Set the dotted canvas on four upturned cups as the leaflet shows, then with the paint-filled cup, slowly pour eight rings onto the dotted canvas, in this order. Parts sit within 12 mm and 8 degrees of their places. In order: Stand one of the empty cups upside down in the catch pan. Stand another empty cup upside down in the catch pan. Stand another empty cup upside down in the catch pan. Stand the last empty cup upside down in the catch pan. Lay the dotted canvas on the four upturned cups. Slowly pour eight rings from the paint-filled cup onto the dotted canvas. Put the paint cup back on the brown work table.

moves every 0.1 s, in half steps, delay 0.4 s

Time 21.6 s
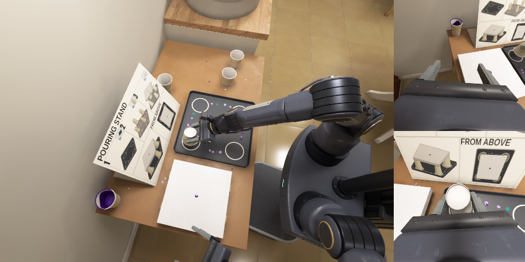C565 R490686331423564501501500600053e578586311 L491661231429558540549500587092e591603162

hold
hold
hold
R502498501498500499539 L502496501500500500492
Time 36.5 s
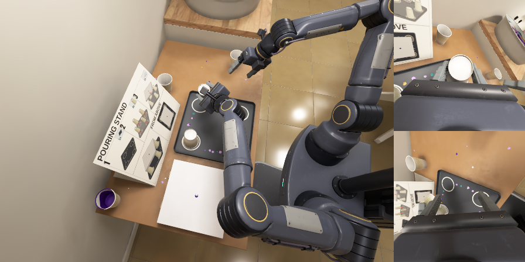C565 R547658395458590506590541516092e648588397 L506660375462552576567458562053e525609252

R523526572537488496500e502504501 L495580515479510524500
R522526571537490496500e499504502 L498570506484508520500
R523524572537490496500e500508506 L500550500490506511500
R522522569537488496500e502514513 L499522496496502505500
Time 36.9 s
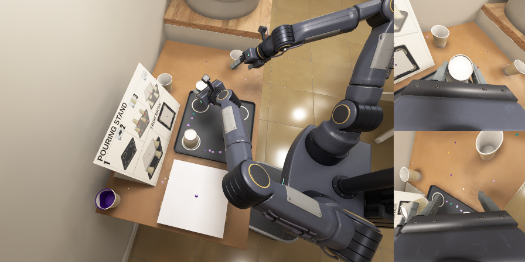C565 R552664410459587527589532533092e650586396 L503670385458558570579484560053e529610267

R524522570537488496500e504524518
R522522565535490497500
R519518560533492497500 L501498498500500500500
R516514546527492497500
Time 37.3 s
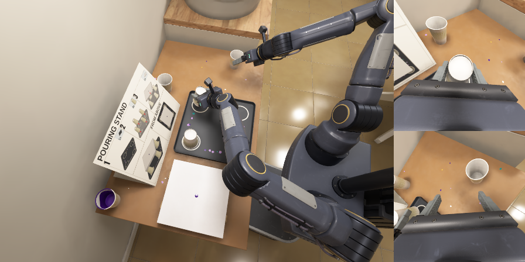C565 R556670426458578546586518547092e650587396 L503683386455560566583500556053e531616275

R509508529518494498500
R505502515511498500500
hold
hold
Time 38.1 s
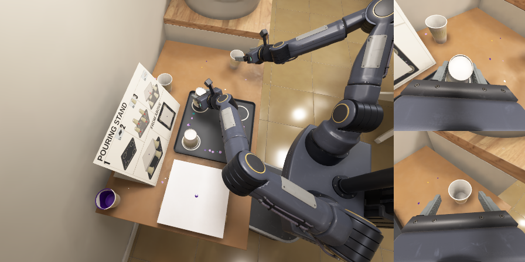C565 R561676442456563563582499558092e653595402 L503684386455560566583500556053e530617275

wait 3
R497508503 L501506496
R492520510 L501514496
R483540524 L501524498
R477554534497500501500 L501526498
R476562538 L503526499
R475554534500498500500 L501518496502502501500
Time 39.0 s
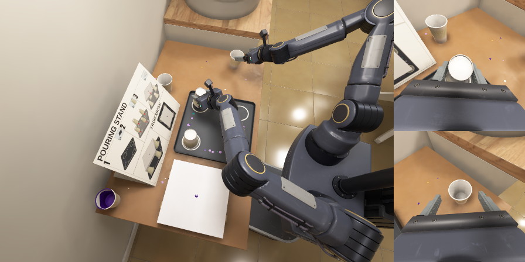C565 R561677443456563563582499558092e653596402 L503685386455560566583500556053e530617275

R481540525 L501510496
R488526517
R495510507
R500502500
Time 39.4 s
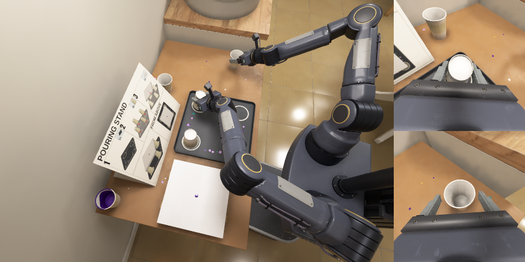C565 R556688450455564562582501558092e649606408 L503690386455560566583500556053e530621276

hold
hold
R501498498500500500469 L501498498500500500531
hold
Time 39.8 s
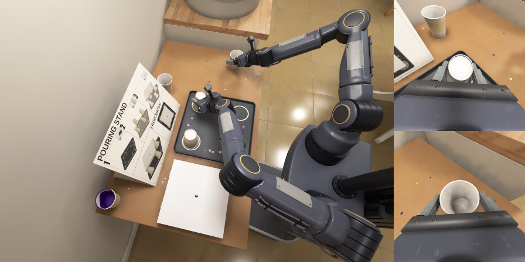C565 R554693454455564562581500558092e646613411 L503691386455559567583500555053e529622276

hold
hold
hold
hold
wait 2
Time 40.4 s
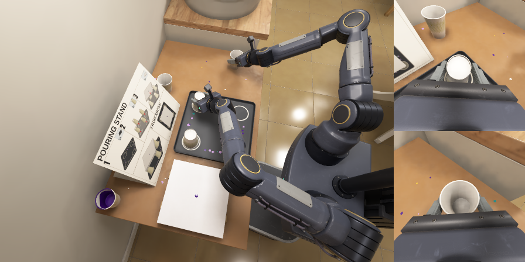C565 R554693454455564562581500558069e646613411 L503691386455559567583500555067e529622276

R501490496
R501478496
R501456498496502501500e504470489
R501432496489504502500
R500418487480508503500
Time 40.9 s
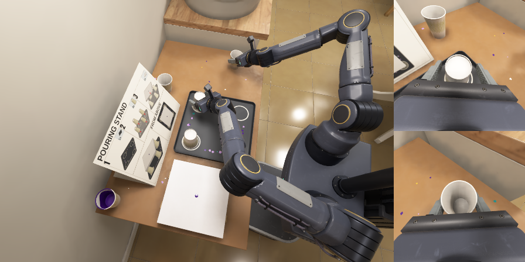C565 R554693454455564562581500558063e646613411 L503691386455559567583500555084e529622276

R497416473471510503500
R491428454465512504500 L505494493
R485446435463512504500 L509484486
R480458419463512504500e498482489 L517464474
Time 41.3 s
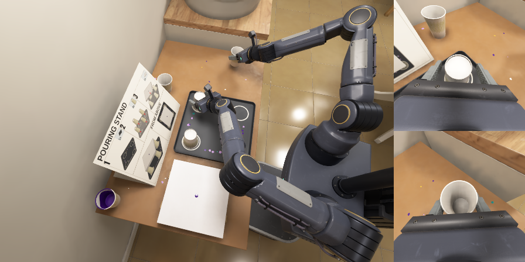C565 R554686453456566560582503557064e647606408 L503691386455559567583500555084e529622276

R479470410463512504500 L525444458501498498500
R479476404463512504500 L528432444507496492500
R477478403463512504500 L529434436515492482500
R476476400463512504500 L523440434521490476500
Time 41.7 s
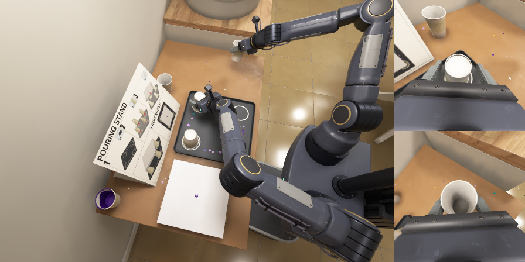C565 R552671445458577547586517548064e646592401 L503690385455559567583500555084e529621275

R475476402465512504500 L519450439523488472500e481492415
R476476400462512506500 L517452440525486471500
R476476405463512504500 L516454442525488471500
R476474405463512504500e487508508 L515454444525488471500
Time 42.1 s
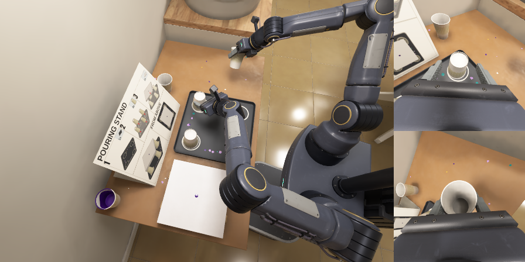C565 R547666426459586529589531534063e645590399 L509678375457558569581492558084e527611263

R475474402465512504500e484510509 L516454442525488471500
R475474402465512504500 L516454442525488471500
R474474404465512504500 L514454443523488470500
R475472402462512506500 L514454443523488470500
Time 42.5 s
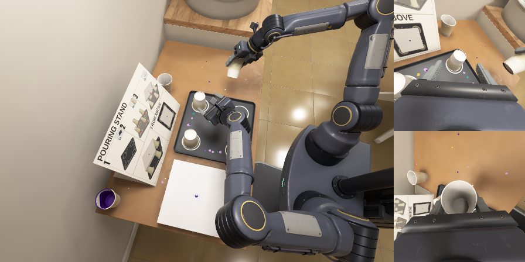C565 R542661406458590509590540516063e643589399 L513667363462554575572466561084e524610245

R475472402462510506500 L515454444525488471500
R476472405465510504500 L515454444524488473500
R474470404463512504500 L514452441525486471500
R474470404463512504500 L514452441525486471500
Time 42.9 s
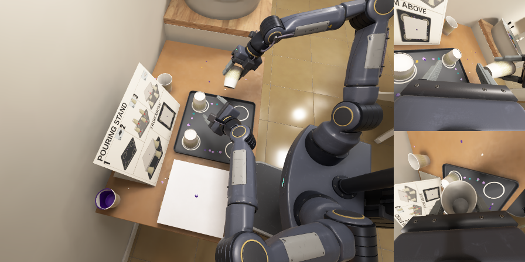C565 R536656386455589490589545497063e640590400 L516658351466548581556441559084e523611228

R474470404463512504500 L514452441525488471500
R474470404464512506500 L514454441524488473500
R476470407464512506500 L514452443524488473500
R477470409465512504500e469514504 L512454449525488471500
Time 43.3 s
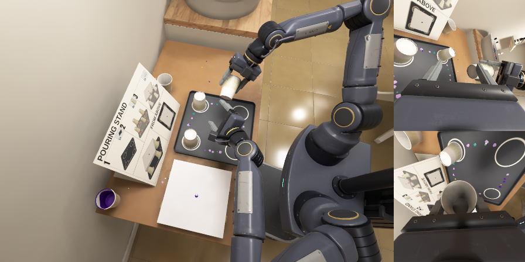C565 R531650367451582471587544477063e636591400 L518648339468540586536422551084e526615212

R478472418467510503500e465524509 L508458460524488473500
R483478435473508503500e471524509 L499474491518490479500
R487484457482506504500 L486496533511496487500
R493490476490502503500 L481510553
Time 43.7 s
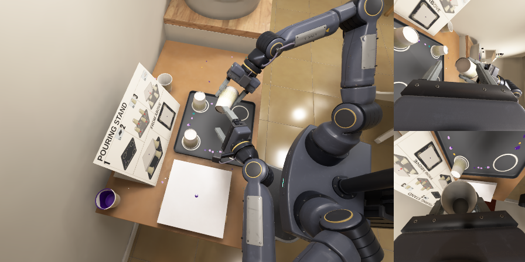C565 R525644347445570455583539459063e630592400 L521639327467532589515409538084e531619197

R501496492 L484510545500500500500
R503498497 L493506527
R504498499500500500500 L499502510
hold
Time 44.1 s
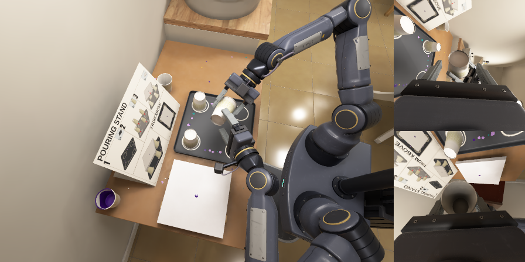C565 R521639333440560446579531447063e625595401 L520634325466525591497403526084e531627195

hold
hold
hold
hold
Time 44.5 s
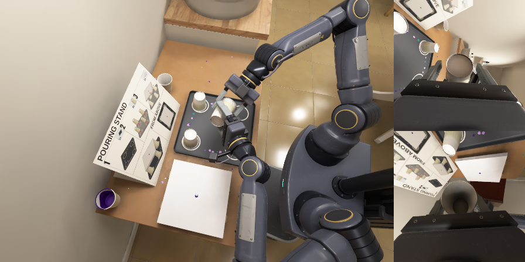C565 R521639332440559445579530446063e624595401 L518635332466525591497403526084e527629202

R502500501 L502498501
hold
hold
hold
L503498499500500500466
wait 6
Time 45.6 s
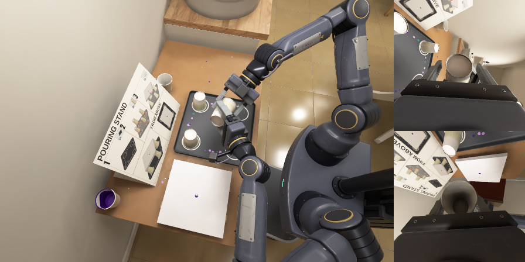C565 R521639332440559445579530446063e624596401 L518635332466525590497403526084e527629202

hold
hold
hold
R503500499500500500528
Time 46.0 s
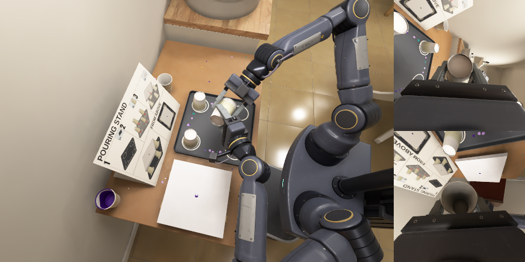C565 R521639332440559445579530446063e625596401 L518635332466525590497403526056e527629202

hold
hold
hold
hold
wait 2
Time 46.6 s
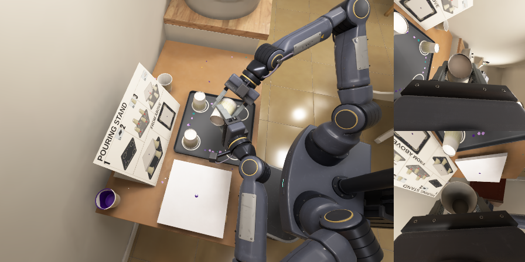C565 R521639332440559445579530446063e625596401 L518635332466525590497403526054e527629202

hold
R505496504
R513490511502500501500
R529478527506498502500
R548464544508496503500e557514518
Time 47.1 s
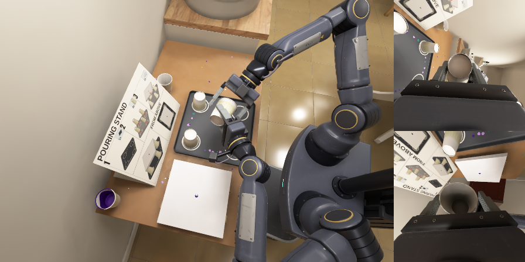C565 R521639332440559445579530446092e625596401 L518635332466525591497403526053e527629202

R551460560513492505500e560526523
R543462570521488505500e551524518
R517474565527486507500 L504502501499500502500
R488494551532482507500 L508504507498502506500
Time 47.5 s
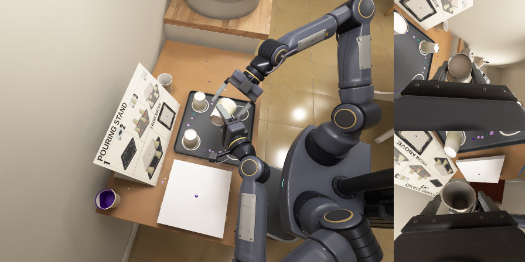C565 R525636336440560446579532448092e628595402 L518635332466525591497403526053e527629202

R466506541535482508500 L516510514494506511500
R460510535535482508500 L524516523488510517500
R462508535535482510500 L531522532484514522500
R463508538537480511500 L539526541480518527500
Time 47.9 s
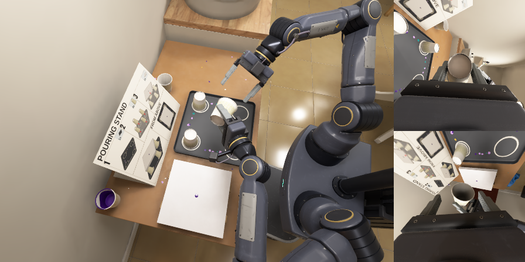C565 R531630350442565451581543460092e639599405 L518636332465525590498403526053e527629202

R463508540535482510500 L540528542479518529500
R461506537535482510500 L539528539481518529500
R461508537535482508500e463494489 L539528539482518528500
R461508537535484508500 L539528539480518527500
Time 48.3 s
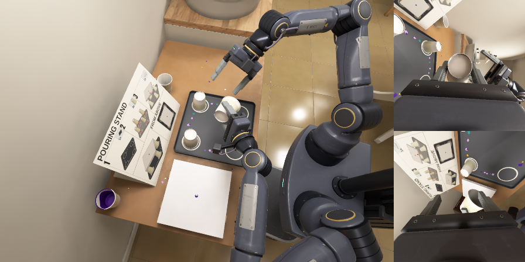C565 R523632358444573461582555485092e631599405 L523640338470529591513407534053e525626207

R461508537535484510500 L539528539479516529500
R461512537535482510500 L539530541479518529500
R461516537535482510500 L537530540479518529500
R459520539537482511500 L537528539481518529500
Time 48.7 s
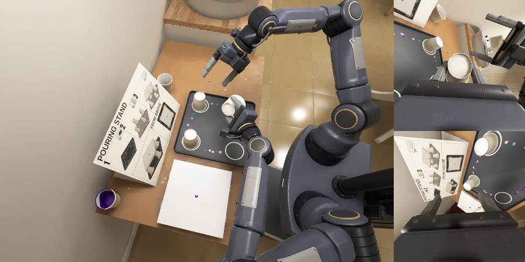C565 R514634366444578472579561510092e623600403 L531646347475536590536418543053e523619218

R460524537535482510500 L537528539482518528500
R462528535535482508500 L537528539480518527500
R461532537535482508500 L537528539479518529500
R460534537535482510500 L537528539481516529500
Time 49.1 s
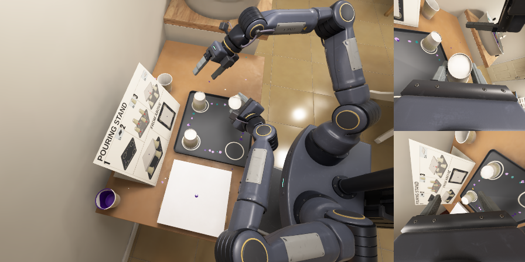C565 R506638374441579484571560536092e617600402 L539652356477545587558435549053e523611232

R460540537535482510500 L537530539480516527500
R460546537535482510500 L537532539479518529500
R460548535535482510500 L531540532479518529500
R460552537537482511500 L527554526479518529500
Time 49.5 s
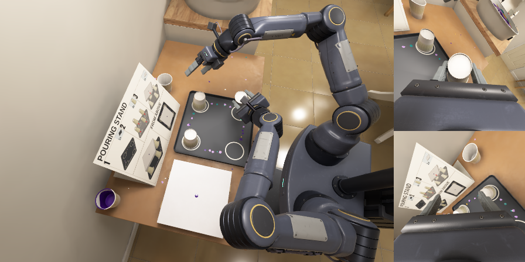C565 R497644382438578495561553559092e611603401 L546659364478552583576456548053e526605247

R460552535535482510500 L519566517483516526500e512522557
R460554535535482510500 L514576509483516524500e505534551
R458554534535482510500 L506570502486512521500
R458554534535482510500 L503552499491508514500
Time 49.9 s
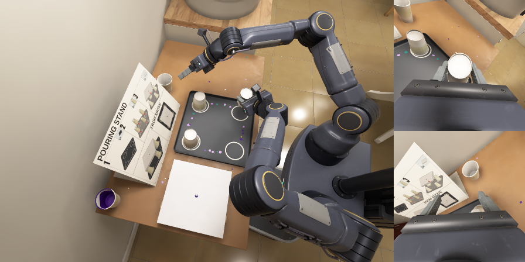C565 R488654390432573506549539578092e606609401 L553667372477559577588479542053e532601262

R461552533533484509500 L501528496495504507500
R464548530531484509500e476546496 L501510496
R471538524527486507500e476544496
R481526517518492504500
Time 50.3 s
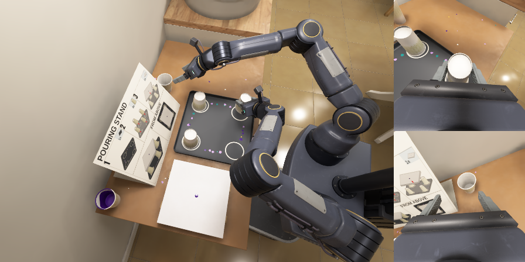C565 R479666398426566514535520592092e600616401 L555682375474564573594499534053e534606273

R491512507509496503500
hold
hold
hold
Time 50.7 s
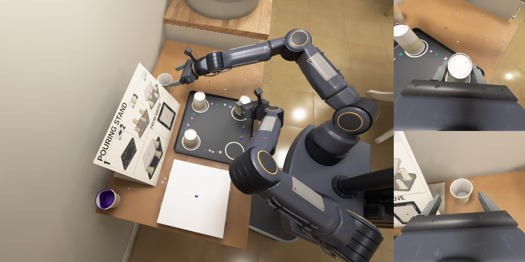C565 R472676404421558518524502597092e595625400 L555684375474564572594501533053e534608275

hold
hold
L499498497
R501496496
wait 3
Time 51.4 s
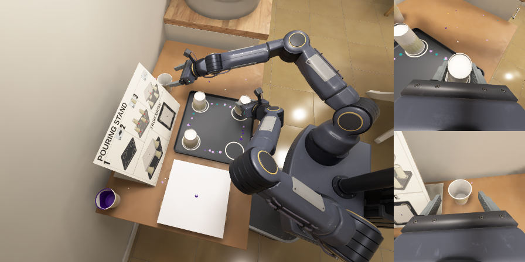C565 R471677405420557519523500597092e595627400 L555684375474564572594501533053e534608275

R494506498 L501506496
R485518501 L501516496500502500500
R471538505 L501526496
R457550508 L501528498
R450556510 L501526496
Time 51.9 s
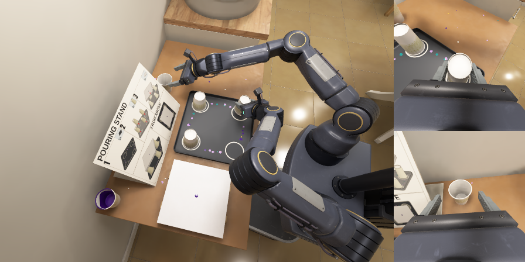C565 R471677405420557519523500597092e595626400 L555684375474564572594501533053e534608275

R452548509 L501520496
R466534507 L501512496
R477524505
R490510503502500501500
